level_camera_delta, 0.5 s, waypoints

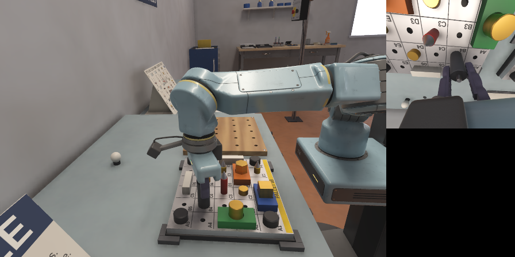R 3 302 419, 0 100 0, 20 0 -98, 26. Base. Camera 359, -2 38 92, 100 5 0

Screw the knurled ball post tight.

R505501498499543499474 B500500500
